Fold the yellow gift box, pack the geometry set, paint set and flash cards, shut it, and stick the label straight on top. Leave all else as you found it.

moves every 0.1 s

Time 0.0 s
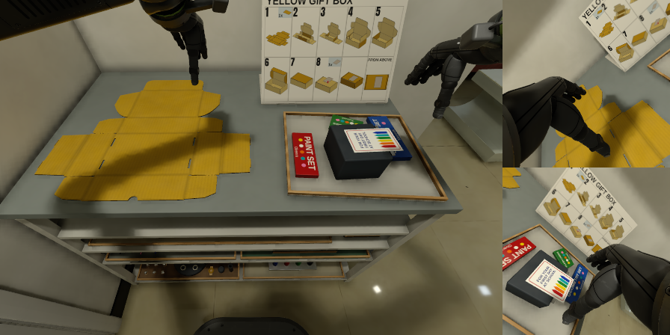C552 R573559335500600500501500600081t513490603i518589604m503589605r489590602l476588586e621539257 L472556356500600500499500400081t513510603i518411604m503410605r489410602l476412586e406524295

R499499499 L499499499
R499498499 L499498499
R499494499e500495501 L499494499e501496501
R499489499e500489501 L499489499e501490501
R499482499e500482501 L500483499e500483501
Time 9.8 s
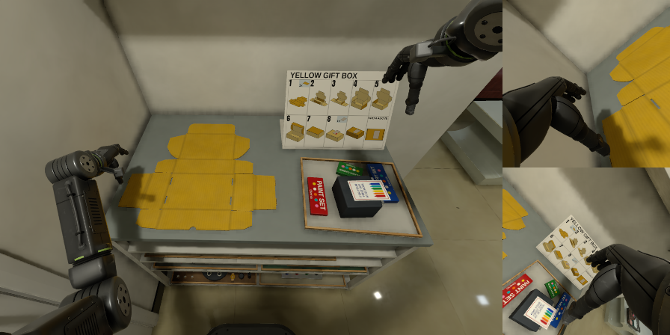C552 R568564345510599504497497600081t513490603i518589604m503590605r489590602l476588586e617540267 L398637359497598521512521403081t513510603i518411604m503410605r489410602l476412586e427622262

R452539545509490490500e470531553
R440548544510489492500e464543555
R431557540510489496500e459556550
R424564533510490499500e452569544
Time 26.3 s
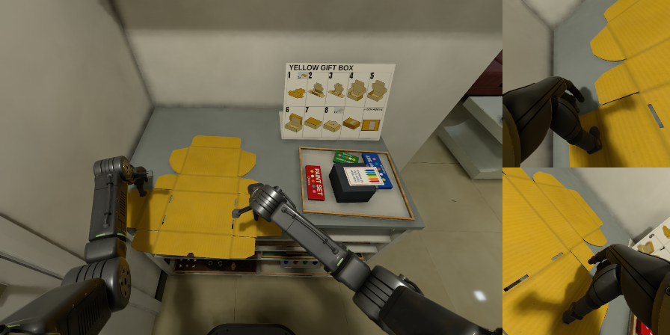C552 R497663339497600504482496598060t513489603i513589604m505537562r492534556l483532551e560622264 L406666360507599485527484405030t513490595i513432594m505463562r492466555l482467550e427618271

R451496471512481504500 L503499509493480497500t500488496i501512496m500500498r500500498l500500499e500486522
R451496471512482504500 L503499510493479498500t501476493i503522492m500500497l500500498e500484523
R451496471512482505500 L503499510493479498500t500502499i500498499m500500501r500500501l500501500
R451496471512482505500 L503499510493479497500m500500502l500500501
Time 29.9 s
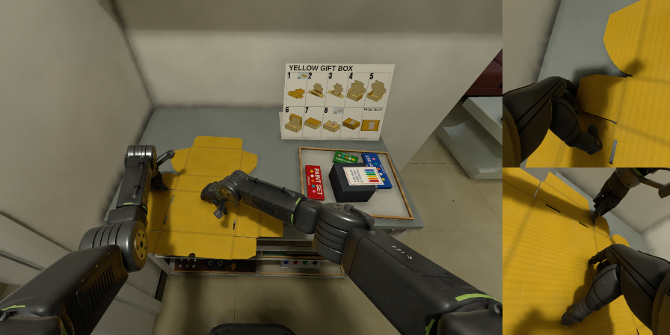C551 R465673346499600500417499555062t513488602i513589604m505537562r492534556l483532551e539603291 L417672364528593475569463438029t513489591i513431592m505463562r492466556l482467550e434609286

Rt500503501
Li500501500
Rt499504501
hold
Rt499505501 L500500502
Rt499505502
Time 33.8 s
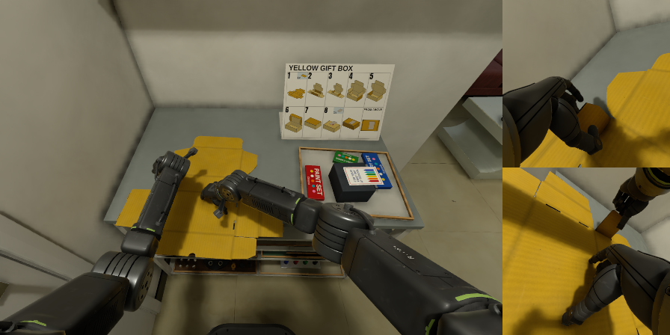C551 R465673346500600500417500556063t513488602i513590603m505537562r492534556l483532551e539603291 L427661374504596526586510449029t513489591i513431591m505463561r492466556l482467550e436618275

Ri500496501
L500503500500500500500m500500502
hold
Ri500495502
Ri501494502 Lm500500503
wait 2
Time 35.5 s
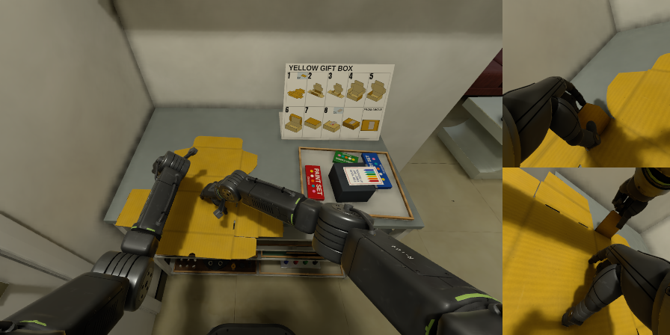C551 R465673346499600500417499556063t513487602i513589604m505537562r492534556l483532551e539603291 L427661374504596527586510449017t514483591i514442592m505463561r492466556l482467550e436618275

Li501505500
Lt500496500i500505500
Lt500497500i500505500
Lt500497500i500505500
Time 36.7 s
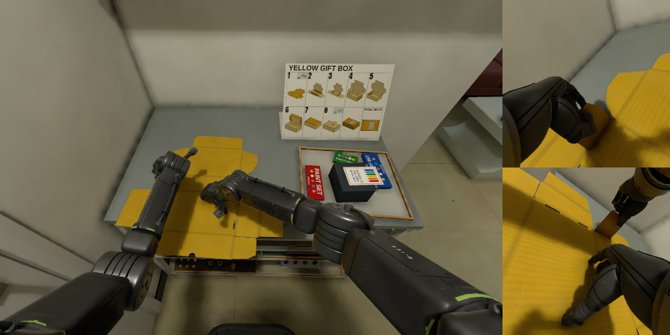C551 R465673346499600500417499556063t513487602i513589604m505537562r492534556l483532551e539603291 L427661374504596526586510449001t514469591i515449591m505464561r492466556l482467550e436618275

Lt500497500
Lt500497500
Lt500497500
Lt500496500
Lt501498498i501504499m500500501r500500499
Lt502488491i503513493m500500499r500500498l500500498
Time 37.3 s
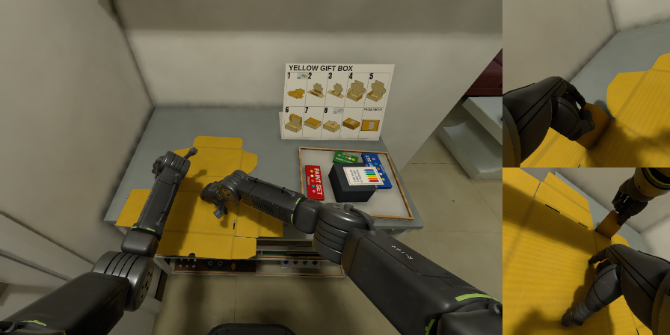C551 R465673346499600500417499556063t513487602i513589604m505537562r492534556l483532551e539603291 L427661374504596526586510449000t515465591i516449591m505463561r492466556l482467550e436618275

Lt504480483i505520485m500500498r500500497
Rt496507501 Lt504477480i503522482m500500498l501500498
L500499493502499499500i501523481m500500497r500500498l501499498
L498494481504498498500i504522483r500500498
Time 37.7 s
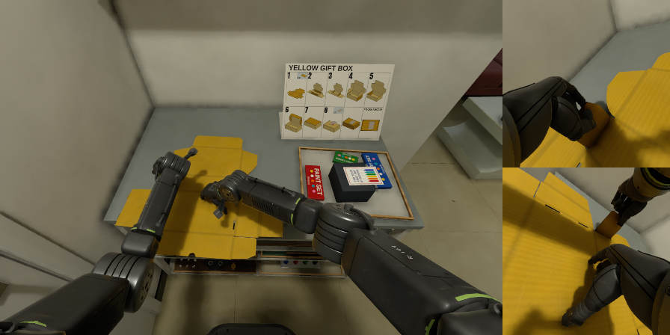C551 R465673346499600500417499556063t513487602i513588604m505537562r492534556l483532551e539603291 L427661373505596528586510450000t517465590i515451591m505463557r492466553l482466547e436618274

L497492469506497497500t503477481m500500497r500500498l500500498
L498493462507497496500
L500500459507497496500m500500498r500500498l500500498e492517454
L502506459507497496500t499479481i505522482m500500498r500500498e486513455
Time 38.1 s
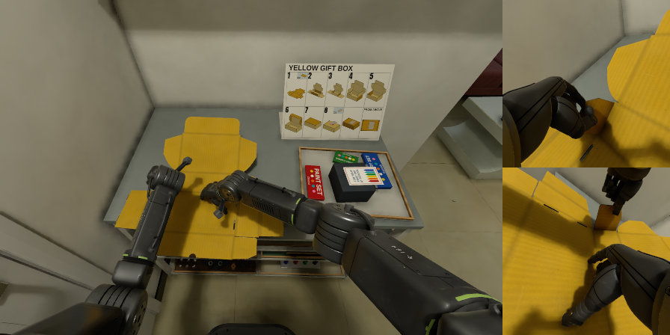C551 R465673346499600500417499556062t513487602i514588604m505537562r492534556l483532551e539603291 L427658363507593535588510454000t520462590i515451591m505463555r492466551l482467546e434624262

Ri499487503 L502515460507497496500e484510457
L503523462506497495500t498480482m500499498r500499498l500499498e489509458
L503528469505497496500e492506466
L503530478503498497500e495504476
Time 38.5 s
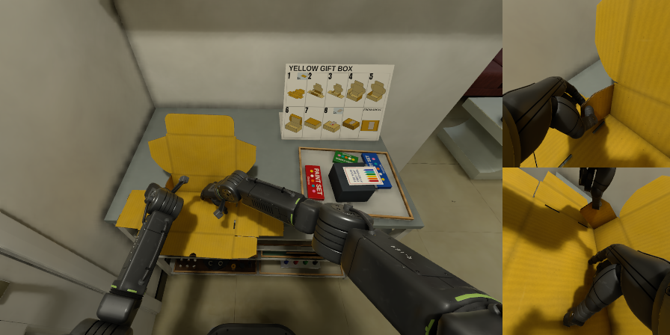C551 R465673347499600500417499555062t511488602i512588604m505537562r492534556l483532551e539603292 L427662352510589544590510458000t521462589i515451591m505462553r492466548l482465543e430627249

R505496499i500487503 L502525489502499498500e496501487
R509475497t499507502 L502518497t499479482i505521484r500499499
R515465495500505502500
R522466494500513504500t503498501i501502500 L502505500
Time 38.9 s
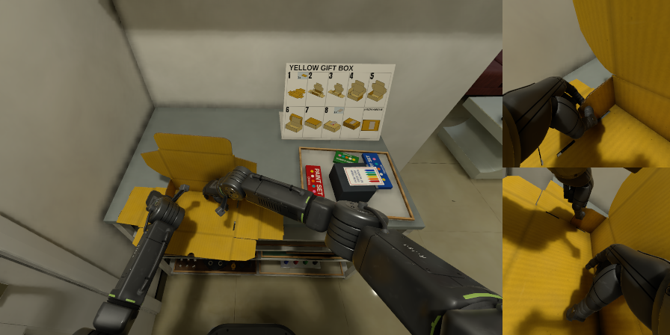C552 R468665345499600500418499558049t510494604i512576607m505537562r492534556l483532551e546603291 L428667347511588546591510460000t520462589i515451590m505462552r492465547l482465543e429628243

R527477492500519506500t503496500i500511498
R529485493500522507500i500511497
R529488494500523508500t501498500i500507498
R529489494500524508500
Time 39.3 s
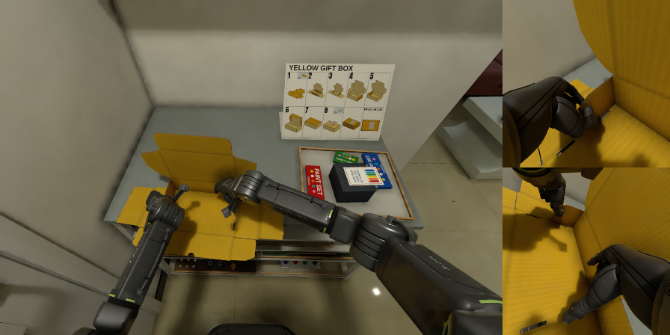C552 R477660343491600501435493576059t512490603i513586605m505537562r492534556l483532551e558607287 L428667348511588546591510460000t520462589i515451590m505462552r492465547l482465543e429628244

R529489494500524508500i500504499
R529489493500524508500
R529489494501524508500
R529489494501524508500
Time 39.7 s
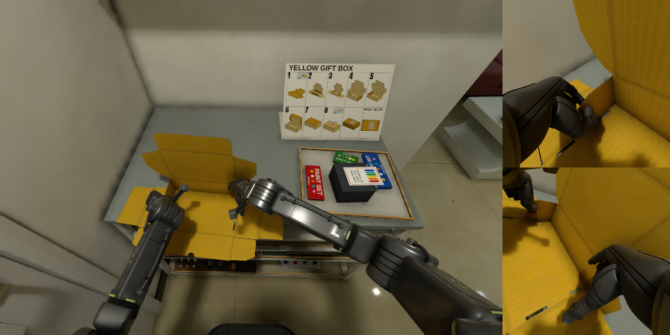C552 R486656341483598505458488590060t512490603i513588604m505537562r492534556l483532551e566613278 L428667348511588546591510460000t520462589i515451590m505462552r492465547l482465543e429628244

R531492495501524508500
R532496495501524508500e517512473
R533501495501524508500
R533502495501523508500
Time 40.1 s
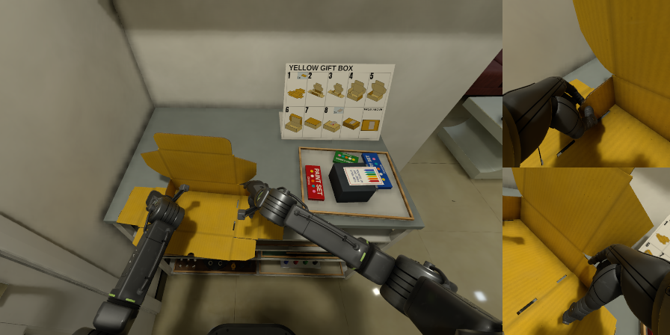C552 R496655339476596511485485598060t512490603i513588604m505537562r492534556l483532551e572617269 L428667348511588546591510460000t520462589i515451590m505462552r492465547l482465543e429628244

R533503494501523508500
R533504495501523508500
R526503496501519507500
R516502498
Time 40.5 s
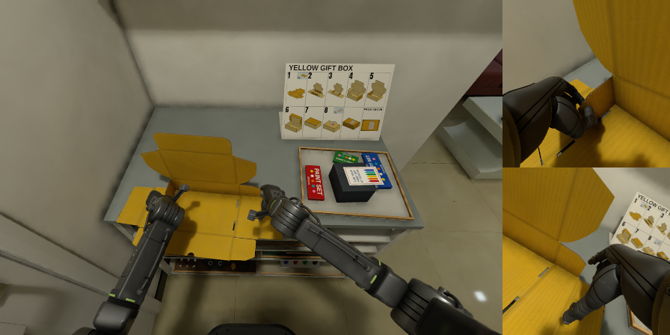C551 R506656338471594518510484598060t512490603i513588604m505537562r492534556l483532551e575620260 L428667348511588546591510460000t520462589i515451590m505462552r492465547l482465543e429628244

R507501499501505501500
hold
R500500499
hold
hold
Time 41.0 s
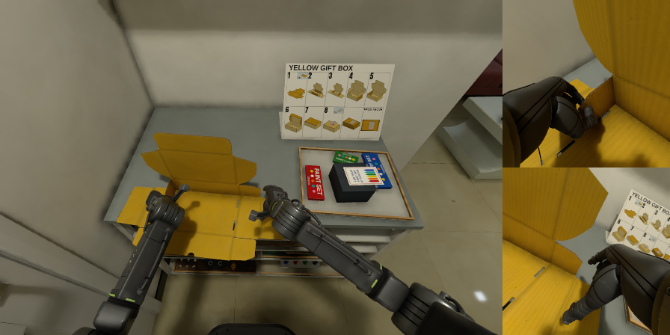C551 R507656338471594520513483598060t512490603i513588604m505537562r492534556l483532551e575621258 L428667348511588546591510460000t520462589i515451590m505462552r492465547l482465543e429628244

hold
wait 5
R498513513500502500500
R495524524500504500500
R483525521
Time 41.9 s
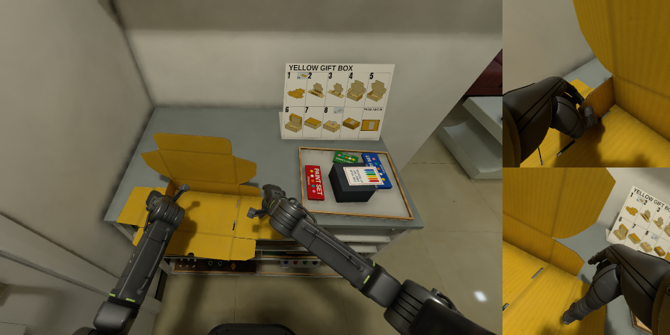C551 R506661343472594520515484597060t512490603i513588604m505537562r492534556l483532551e572621259 L428667348511588546591510460000t520462589i515451590m505462552r492465547l482465543e429628244

R472515505500502499500e471505507 L501505499
R468506483500501497500e477507497
R470502468500499496500
R469501465500496495500
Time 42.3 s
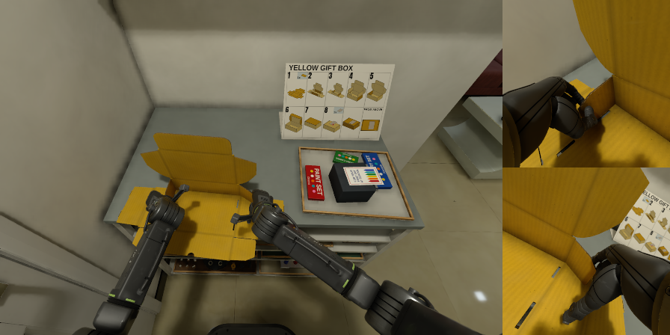C552 R496663338475595520515483597060t512490603i512589604m505537562r492534556l483532551e564623260 L428667348511588546591510460000t520462589i515451590m505462552r492465547l482465543e429628244

R465501471500492494500
R460500485500487493500
R459500499500483493500
R463499516500480493500i501500500
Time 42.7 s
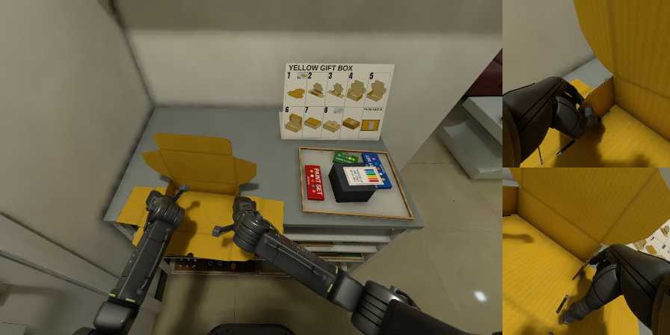C551 R484664333479596517500482598060t512490603i511588604m505537562r492534556l483532551e557624260 L428667348511588546591510460000t520462589i515451590m505462552r492465547l482465543e429628244

R470498527500480494500i503501500
R482498524500486495500i503502500 L501505499
R492498514
Ri501503499
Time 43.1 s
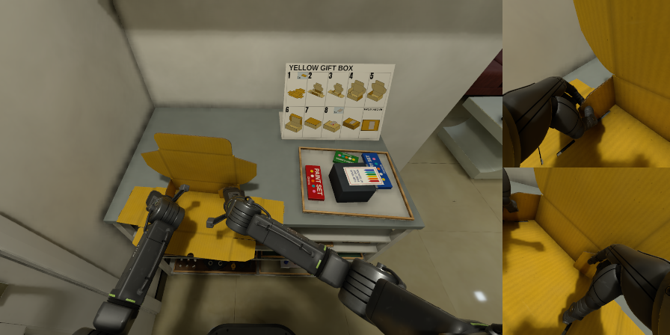C552 R478664340482597514484483597060t512490603i514588604m505537562r492534556l483532551e553621269 L428667348511588546591510460000t520462589i515451590m505462552r492465547l482465543e429628244

hold
Ri500503499
hold
hold
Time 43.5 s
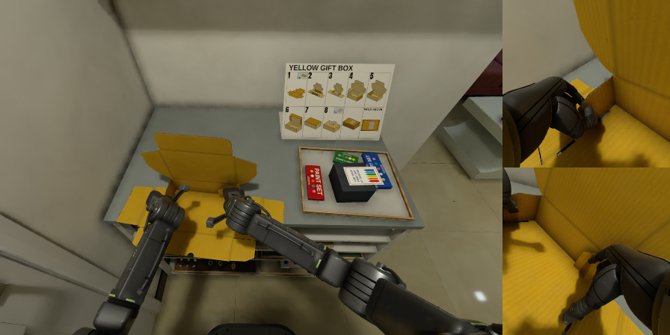C552 R478663340482597514484483597060t512490603i514589604m505537562r492534556l483532551e553621270 L428667348511588546591510460000t520462589i515451590m505462552r492465547l482465543e429628244

hold
Ri499502499
R499500500
R499501501i499501499
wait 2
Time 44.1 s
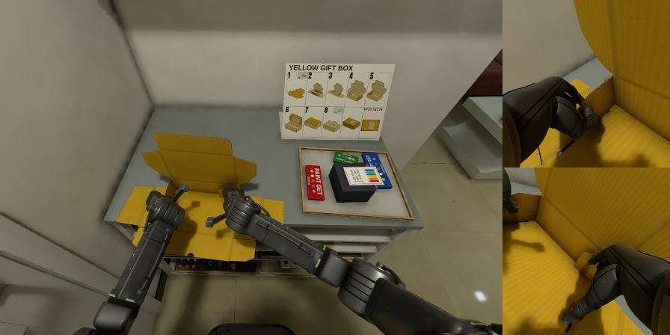C552 R477664340482597514484483597060t512490603i513587604m505537562r492534556l483532551e552621270 L428667348511588546591510460000t520462589i515451590m505462552r492465547l482465543e429628244

hold
hold
Ri500505498
hold
Ri500506498
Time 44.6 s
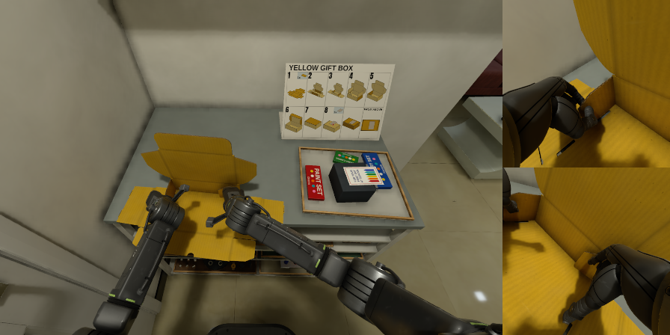C552 R477664341482597514484483597060t512490603i513588604m505537562r492534556l483532551e552621270 L428667348511588546591510460000t520462589i515451590m505462552r492465547l482465543e429628244

hold
hold
hold
hold
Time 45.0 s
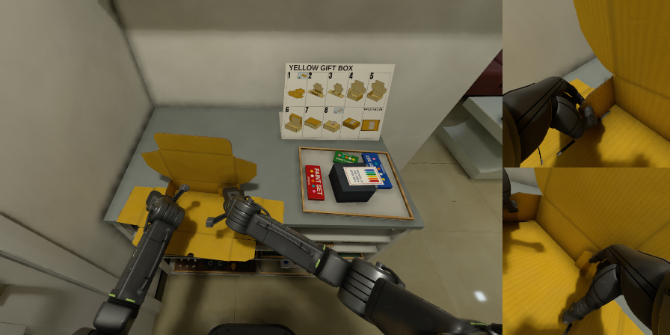C552 R477664341482597514484483597061t512490603i513591603m505537562r492534556l483532551e552621270 L428667348511588546591510460000t520462589i515451590m505462552r492465547l482465543e429628244

L500500500500500500500
hold
Ri499500500
hold
Ri500499500
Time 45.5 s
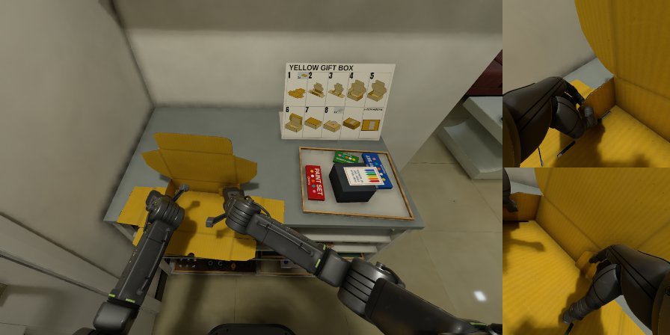C552 R478664340482597514484483597061t512490603i512591603m505537562r492534556l483532551e553620269 L428666348511588546591510460000t520462590i515451591m505462552r492465547l482465543e429628243

L501499499500500500500
hold
hold
hold
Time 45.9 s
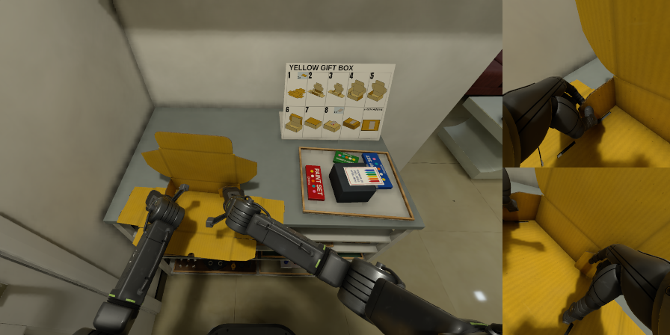C552 R478664340482597514484483597061t512490603i512589603m505537562r492534556l483532551e553620269 L428666348510588546591510460000t520462590i515451591m505462552r492465547l482465543e429628243

Rt500504501i500497501 Lt500481483i505520485r499499499
Rt500509499i500488498 Lt499490493i502510494
Rt500513495i500482489 Lt500501500i500501500r500501500
Rt500514488i500485487 Li500499500r501501500
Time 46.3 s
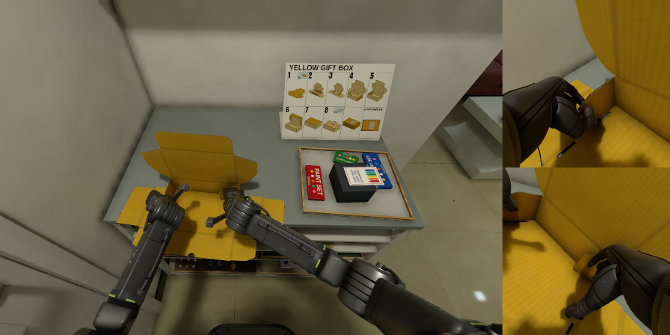C552 R478664340482597514484483597045t512499603i512576601m505537562r492534556l483532551e553621269 L428666347511588546591510460000t520463590i515451591m505462552r491464547l482465543e429628243

Rt501511488i501490490 Lt500502500i500498500
Rt501509492i501497497 Lt500503500i500497500
Rt500504496i500497499 Lt500504500i500496500
Rt500503498i500498500 Lt497508500i499496500m500501504r500501503l500500502
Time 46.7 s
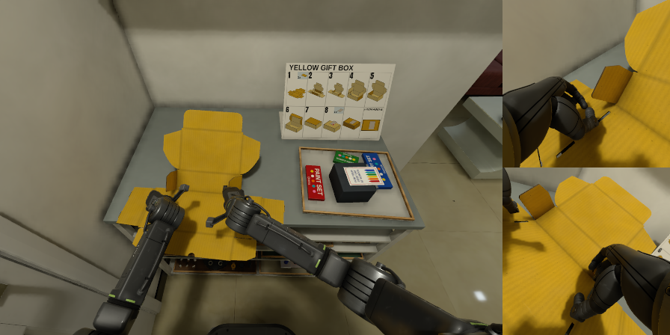C552 R478664340482597514484483597028t513511592i513567591m505537562r492534556l483532551e553620269 L428667347511588546591510460000t520465590i515449591m505462552r492465547l482465543e429628243

Rt500502499i500499500 Lt496508501i499498501m500502506l500501503
Rt500506499i500496499m500500499r500500499l500501499 Lt496506501i500501501m500501507r499501506l500502505
R500499499t500501500i500501500m499500500r499500500 L500499499t497503500m500500505l500501503
R500484496i500501500m500500501 L499486494499500500500t498501500i500501500m500500504l500500503
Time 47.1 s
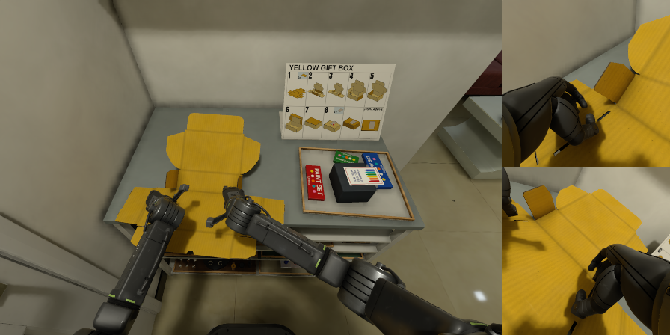C552 R478664340482597514484483597022t513515590i513564591m505537562r492534555l482533550e553620269 L428666347511588546591510460005t516473590i515447592m505464560r492466552l482467547e429628243

R499463491i500501501m500500501 L499469488r500500502
R497460477504499500500 L501463487498505501500r500500502
R495474460510499500500r501500500 L504470493496513503500
R492496445515499500500e509516463 L507481499494519505500l501500501
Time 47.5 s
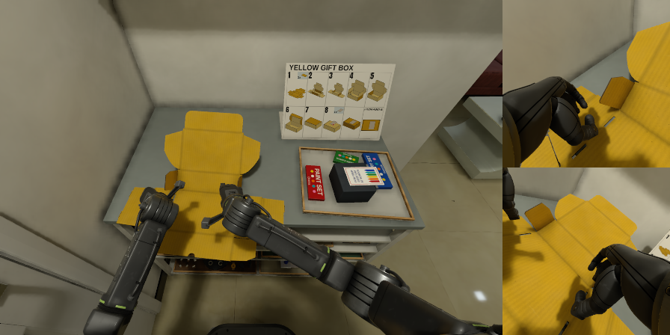C552 R477654336482597516483481597025t513514590i513565592m505537563r491534555l482533550e555622267 L428658344511589544590510458006t515474590i515447592m505464562r492466555l482466549e426627240

R490510436518500500500e508518454 L509487504493522506500
R489520437518496501500 L510488505493522507500
R489527443516490502500 L510488505493522507500l500501501e474489513
R489532450515484504500 L510488504493522506500
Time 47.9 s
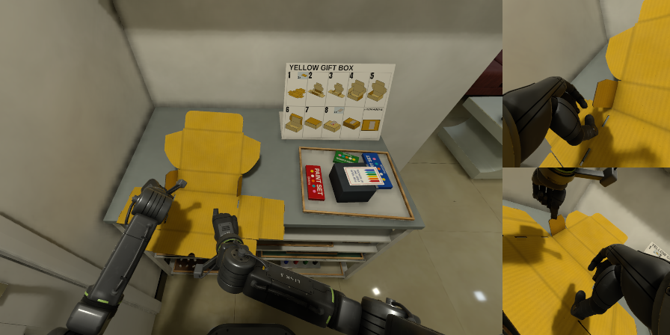C552 R473658315481591536480460590025t513514590i513565592m505537563r492534555l482533550e558627253 L431653346514593533574512434006t515474590i515447592m505464562r492466555l482467550e419625244

R490535454514481504500 L510488505492522506500
R493541463511484503500 L510494505493522506500
R496546476507490502500e499502489 L511500505493523506500
R497539499 L512508505494523506500
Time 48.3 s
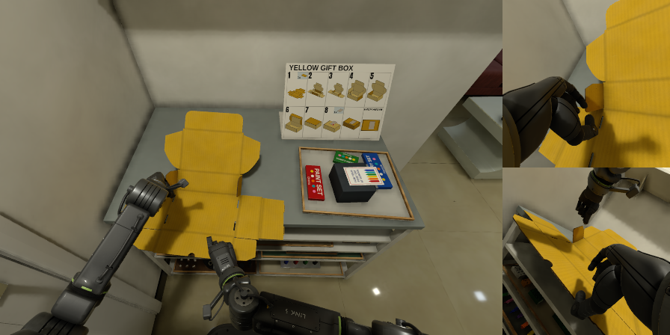C552 R469671303471585544466448578025t513514590i513565592m505537563r492534555l482533550e561628245 L434651347514597521554510416006t515474590i515447592m505464562r492466555l482467550e411621249

R496523522 L512512505494523506500
R497508528 L512513505495523506500
R498500520 L512513505495522506500
R500499507 L512513505495522506500
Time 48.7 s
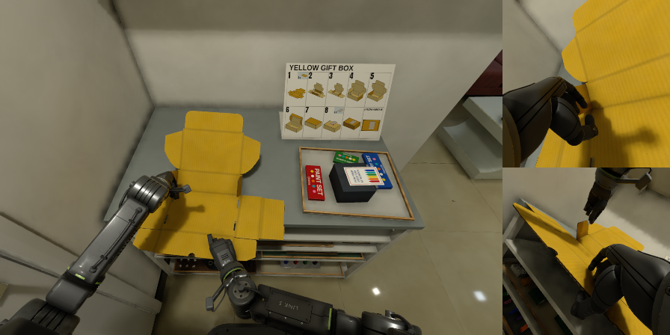C552 R468677310469584544466447578025t513514590i513565592m505537563r492534555l482533550e558628249 L438655349511599511529507405006t515474590i515447592m505464562r492466555l482467550e408618253

L513513504494522506500
L513513504494523506500
L513514505495523505500
L513525504496523505500
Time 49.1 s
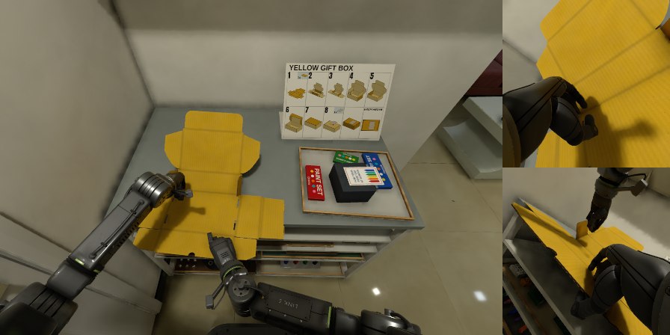C552 R468677310470584544466447578025t513514590i513565592m505537563r492534555l482533550e557628249 L442660350505600502503502400006t515474590i515447592m505464562r492466555l482467550e406615259

L513539503497522505500
L510543501498517505500
L506536500499510503500
L503527499
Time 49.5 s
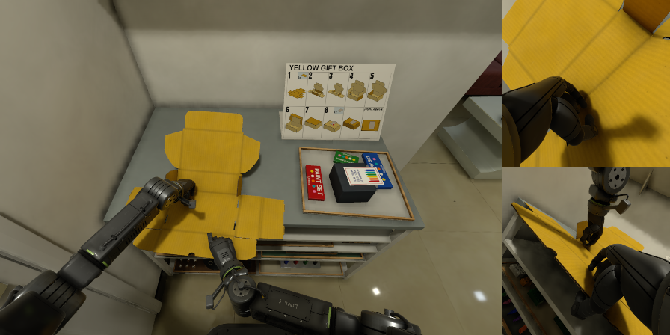C552 R468677310470585544466447578025t513514590i513565592m505537563r492534555l482533550e557627249 L445672351500600498483498401006t515474590i515447592m505464562r492466555l482467550e408615263

L501522499
L501516498
L501515497t500501501i500498502
Lt500497500i500503501l500500499
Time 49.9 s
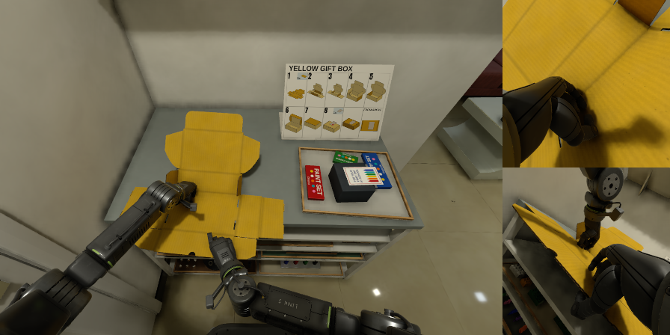C551 R468677311469584544466447578025t513514590i513565592m505537563r492534555l482533550e557628251 L445676353500600500481500402005t515474589i515448589m505464562r492466555l482467550e410615265

Lt501491497i501508498m500500498r500500498l501500498
Lt502484494i503514495m500500497
Lt502483493i503515494r500500497l501500498
Lt502490497i502509498m500500497l501500498
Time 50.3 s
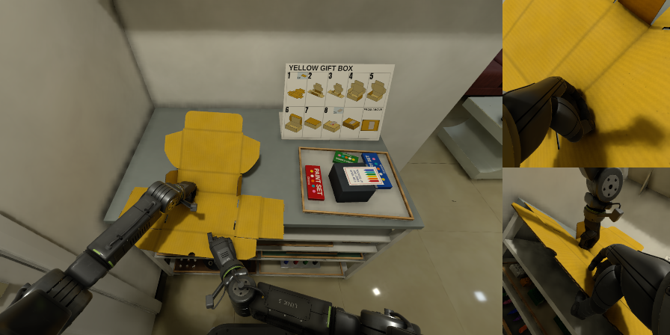C551 R468677311469584544466447578025t513514590i513565592m505537563r492534555l482533550e557628250 L445677353500600500481500402000t515465585i516455586m505464559r492466553l483467548e410615264

R500499500 Lt501496500i501504501m500500497r500500498
R502490503498499499500 Lt500501502i500501503r500500498l500500498
R504476506495497497500 Lt500504503i499499504m500500497r500500498l500500498
R505468512490497495500e517492525 Lt500506503i499497504r500500498
